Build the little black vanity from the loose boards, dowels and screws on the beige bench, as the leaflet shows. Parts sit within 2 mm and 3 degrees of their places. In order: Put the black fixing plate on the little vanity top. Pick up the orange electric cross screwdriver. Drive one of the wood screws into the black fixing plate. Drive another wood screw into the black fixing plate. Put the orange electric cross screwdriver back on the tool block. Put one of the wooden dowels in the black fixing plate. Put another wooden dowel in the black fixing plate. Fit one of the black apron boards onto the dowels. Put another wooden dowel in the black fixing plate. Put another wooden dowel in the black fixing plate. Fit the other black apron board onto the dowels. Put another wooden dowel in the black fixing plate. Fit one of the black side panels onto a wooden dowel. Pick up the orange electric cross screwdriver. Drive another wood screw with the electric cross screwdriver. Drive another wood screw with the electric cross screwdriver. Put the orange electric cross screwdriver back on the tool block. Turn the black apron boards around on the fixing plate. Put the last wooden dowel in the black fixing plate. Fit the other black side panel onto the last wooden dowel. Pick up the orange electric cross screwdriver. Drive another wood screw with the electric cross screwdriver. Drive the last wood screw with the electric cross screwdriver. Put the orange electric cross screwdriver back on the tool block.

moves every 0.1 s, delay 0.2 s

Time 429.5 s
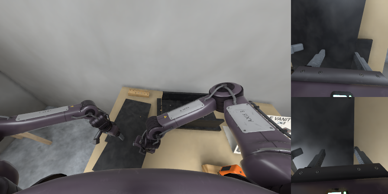C551 R497669288476597509591525466084e578571306 L458668303524597490409525534083e384570273 E500550

B493500495
B494500496
B496500497
B497500498
hold
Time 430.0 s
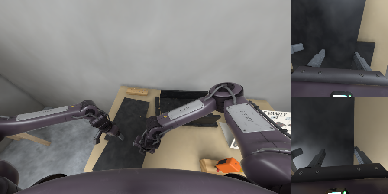C551 R497669288476597509591525466084e578571306 L458668303524597490409525534083e385570273 E500550

hold
B498500499
B496500498
B495500497
B494500496
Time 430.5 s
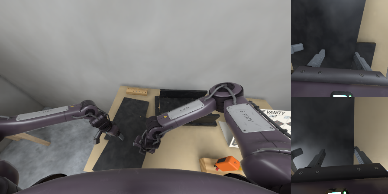C551 R497669287476597509591525466084e578571305 L458668303524597490409526534083e385570273 E500550

B493499495
B492499495
B491500494
B490500494
B490500494
